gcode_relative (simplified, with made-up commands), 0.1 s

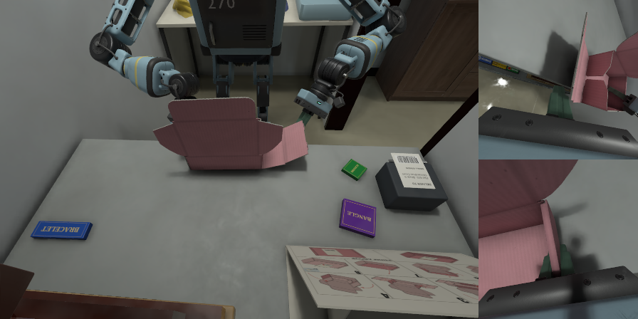R 508 -126 801, 48 4 -87, 4 -100 -3, 9. L 423 219 822, 52 -46 -72, 5 -82 56, 0. Base. Camera 980 89 1390, -60 -8 -80, -8 100 -4

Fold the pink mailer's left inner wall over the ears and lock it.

T1 G91 G1 X0.0 Y0.0 Z0.0 A0.0 B0.0 C0.0 S0.0
T2 G91 G1 X3.7 Y-10.5 Z14.5 A-1.1 B1.2 C-0.9 S0.0
